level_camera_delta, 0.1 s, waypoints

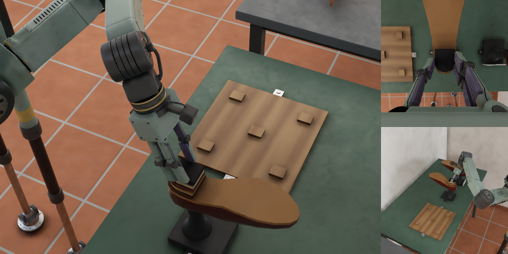R -48 874 693, 32 93 -17, -47 0 -88, 40. Camera 1091, -3 74 67, 100 4 0

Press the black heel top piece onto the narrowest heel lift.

R500499500500499500486
